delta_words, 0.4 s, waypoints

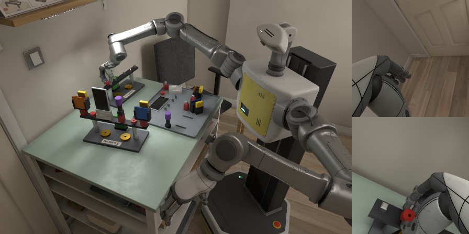R -394 732 1288, 0 100 -1, -80 1 60, 19, tips 16 33 134, 26 68 135, 6 69 135, -11 44 65. L 27 639 415, 0 100 0, 93 0 38, 104, tips 9 10 133, 25 -112 135, 6 -113 135, -11 -113 131. Base. Camera 872, 0 61 79, 100 0 0

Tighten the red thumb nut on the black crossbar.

R left 1 up 1 away 1 tipaway 1 cw 52 close 14t500506498i500497499m500497499r500500499 L right 0 B500500500
